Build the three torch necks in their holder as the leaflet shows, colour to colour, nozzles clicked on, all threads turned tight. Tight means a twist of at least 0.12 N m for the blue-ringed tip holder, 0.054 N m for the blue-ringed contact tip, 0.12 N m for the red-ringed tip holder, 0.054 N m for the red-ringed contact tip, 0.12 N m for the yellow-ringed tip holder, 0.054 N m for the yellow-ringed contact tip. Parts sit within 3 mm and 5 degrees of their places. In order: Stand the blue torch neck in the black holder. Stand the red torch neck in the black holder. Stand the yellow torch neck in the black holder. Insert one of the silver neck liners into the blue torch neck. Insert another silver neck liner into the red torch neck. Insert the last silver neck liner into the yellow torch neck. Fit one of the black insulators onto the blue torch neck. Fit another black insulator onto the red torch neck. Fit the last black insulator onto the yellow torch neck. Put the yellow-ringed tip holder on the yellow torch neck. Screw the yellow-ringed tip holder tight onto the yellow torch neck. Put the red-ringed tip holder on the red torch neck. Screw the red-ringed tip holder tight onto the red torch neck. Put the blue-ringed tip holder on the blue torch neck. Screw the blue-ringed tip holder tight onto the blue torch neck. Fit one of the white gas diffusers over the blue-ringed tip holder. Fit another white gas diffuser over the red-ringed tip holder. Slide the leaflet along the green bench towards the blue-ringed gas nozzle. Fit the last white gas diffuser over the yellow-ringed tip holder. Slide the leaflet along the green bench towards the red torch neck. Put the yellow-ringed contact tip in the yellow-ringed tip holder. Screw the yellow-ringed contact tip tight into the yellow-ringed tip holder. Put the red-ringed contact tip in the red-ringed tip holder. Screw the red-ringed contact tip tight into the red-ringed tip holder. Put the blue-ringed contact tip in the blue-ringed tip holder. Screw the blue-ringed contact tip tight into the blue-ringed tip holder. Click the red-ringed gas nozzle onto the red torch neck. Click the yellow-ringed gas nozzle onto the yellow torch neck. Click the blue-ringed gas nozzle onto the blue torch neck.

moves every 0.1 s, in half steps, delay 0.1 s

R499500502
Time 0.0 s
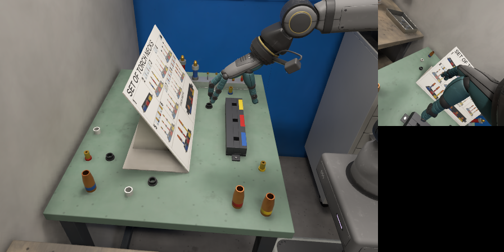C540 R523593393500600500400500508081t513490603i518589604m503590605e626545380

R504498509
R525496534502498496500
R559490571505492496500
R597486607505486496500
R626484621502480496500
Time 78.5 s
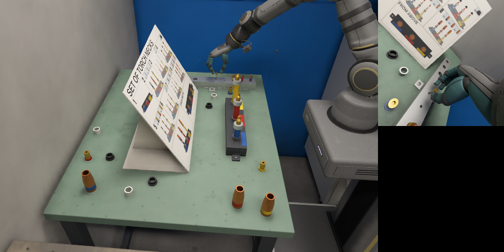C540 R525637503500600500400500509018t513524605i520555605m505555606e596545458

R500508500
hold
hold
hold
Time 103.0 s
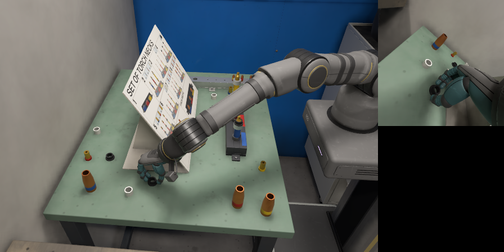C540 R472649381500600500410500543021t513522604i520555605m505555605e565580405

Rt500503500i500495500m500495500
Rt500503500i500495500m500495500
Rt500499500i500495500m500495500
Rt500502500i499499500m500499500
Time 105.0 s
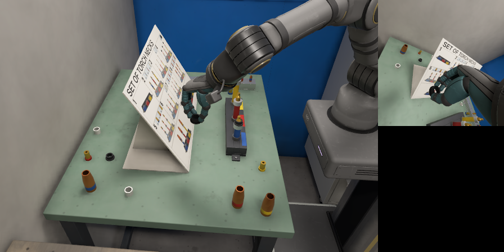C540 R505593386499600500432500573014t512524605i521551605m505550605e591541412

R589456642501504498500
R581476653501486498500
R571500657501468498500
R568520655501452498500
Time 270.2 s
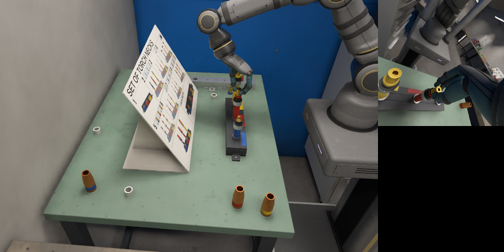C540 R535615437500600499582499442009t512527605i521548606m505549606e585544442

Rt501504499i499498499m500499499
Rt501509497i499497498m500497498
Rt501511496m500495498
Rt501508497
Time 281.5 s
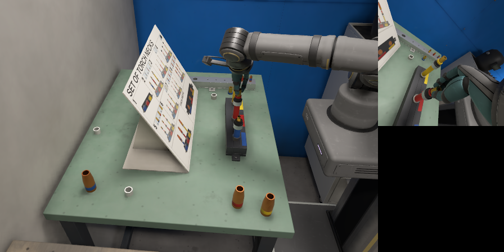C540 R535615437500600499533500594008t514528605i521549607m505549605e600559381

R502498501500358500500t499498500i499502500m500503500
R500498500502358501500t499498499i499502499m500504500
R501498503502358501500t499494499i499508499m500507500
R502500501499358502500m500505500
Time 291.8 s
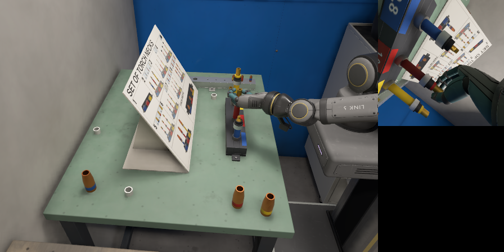C540 R535617437484518597401500484013t513526605i521552606m505552605e634573369

Rt500500499m500495500
Rm500495500
Rm500495500
Rt501511497i499495499m500496498
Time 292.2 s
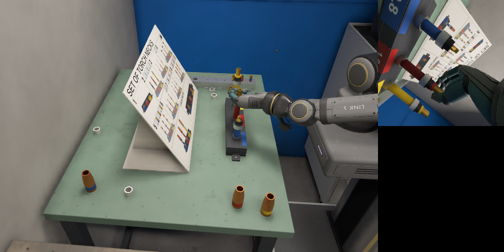C540 R535617437484518597401500484011t513525605i520551605m505547606e634573369

Rt502522492i499491497m500493495
Rt503526489i498488495m499491493
R500500496t503525488i498487495m499489493
R499500486t504525487i498486494m499489493
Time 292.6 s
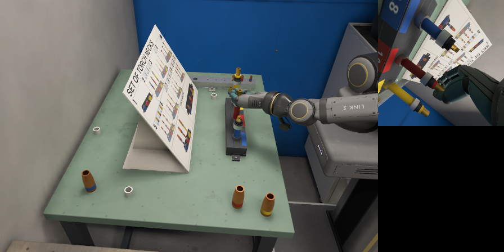C540 R535617438485518597401500484000t513534602i519547604m504543603e634573369

R499500477t504527485i498485493m500489494
R499502472500500500500t505530481i497483491m499488492
R494502469500518500500t505531480m499487492
R487504470500542500500t505534478i495482491m499485491
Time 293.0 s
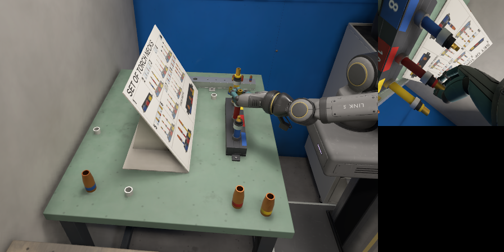C540 R536617438486517597401500486000t513534602i520547604m505542602e633571370

R481502472500564500500
R476502473498574499500
R475502475498578499500
R471502478498578499500e368516521
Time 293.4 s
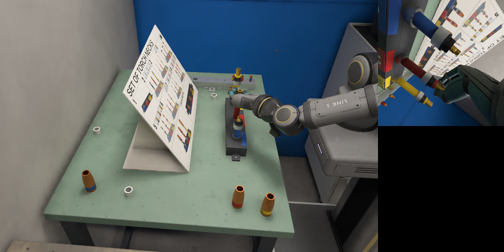C540 R536617438526517595404499526000t511533603i518546604m505541603e614566373

R469502481498578499500
R468502483498576499500
R473502483498558499500
hold
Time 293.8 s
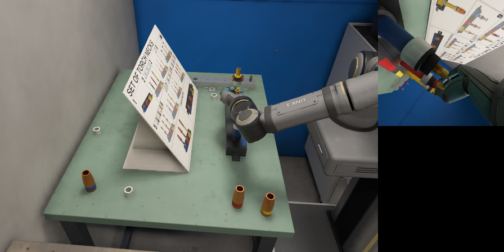C540 R535617437560517578421499561000t511535602i518546604m505541603e595571377

hold
R479502480498502499500
hold
hold
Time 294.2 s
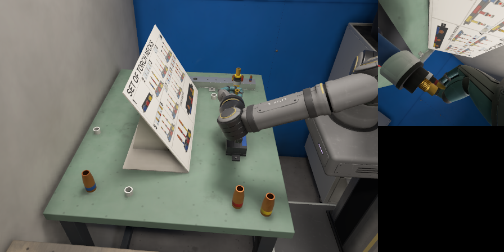C540 R535617437568517572427500569000t512535602i518546604m505541603e592572378

R487502491t504522489i499489496m499492495
R495502497t501504498i500498499m500498499
R496502500t500499500i500501500m500501500
R496502498500496500500t500499500i500502500m499501500
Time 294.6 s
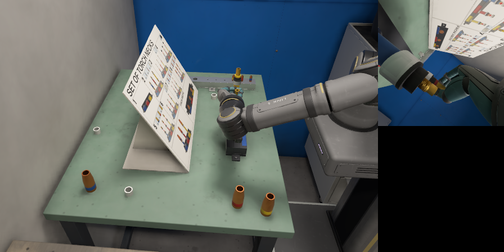C540 R535617437567518572427500568000t511533603i518547604m506542604e593571378

R497502496500486500500t500499500i500502500m500502500
R500500496500472500500t500499499i500502500m500502499
R503500495500450500500t501493500i500508500m500511500
R505500496500434500500t501487500i501514500m500517500e597460480
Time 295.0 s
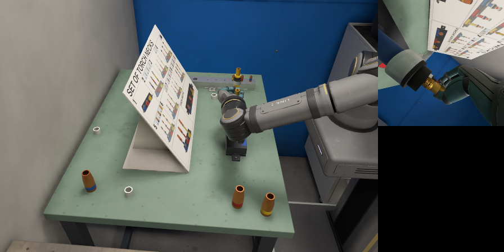C540 R535617437557517580419500558007t511530603i518551604m505547604e598569376

R509500496500422500500t501489501i502512500m499517500
R510500499500420500500t501494501i502505501m500509501
R510500499500426500500i501498501m500501501
R509500500498434499500
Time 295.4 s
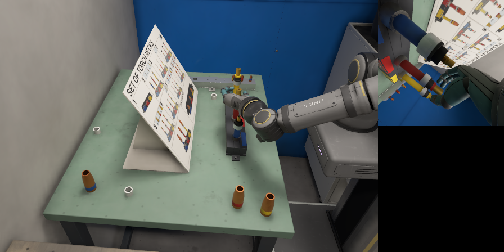C540 R535617437522517596403500523030t512520604i520562605m505562604e617565372

R508500502498444499500m500497501
R505500503498454499500
R504502502500466500500m500499500
R502500501500476500500
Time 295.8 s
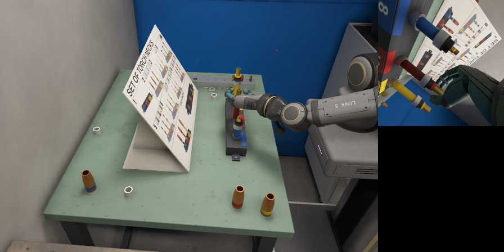C540 R535617437491518598400500491027t513520604i520559606m505559606e631570370

R501500503
hold
hold
hold
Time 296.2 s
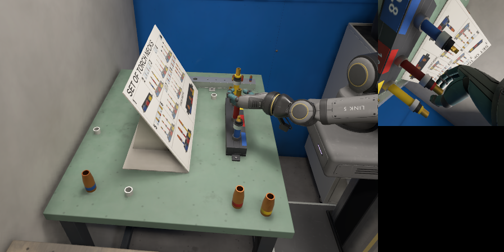C540 R535617437484518597401500483027t513520604i520559605m505559605e634573369

Rt500501500i500497500m500497500
Rt500504500i500494500m500495500
hold
Ri500494500m500495500
Rt500503500i500494500m500495500
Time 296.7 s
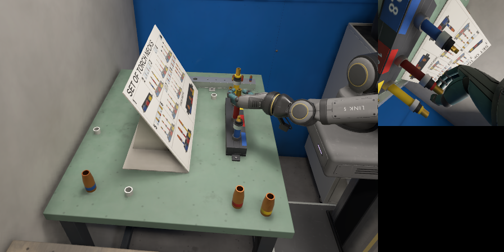C540 R535617437484518597401500483018t513523604i520553606m505554605e634573369

Ri500494500m500495500
Rt500503501i500494500m500495500
Rt500499500i500499499m500495500
Rm500495500
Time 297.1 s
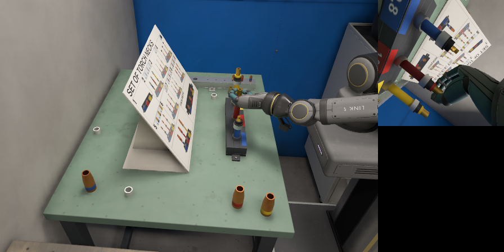C540 R535617437484518597401500483012t513524605i520549606m505548606e634573369

Rt500502499i500499499m500499499
Rt502519494i499490497m500494496
Rt504533486i497483493m499488492
R499500502t503532486i496483493m499487493
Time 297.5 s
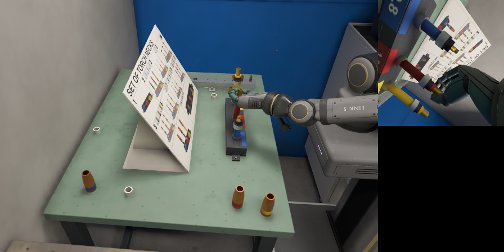C540 R535617437484517597401500484006t513527604i521547605m505546604e634573369

R500502496t503532484i495482492m499486492
R501502485t504530483i496481491m499488493
R500500475t505531481i496479489m499488493
R500502470499502497500
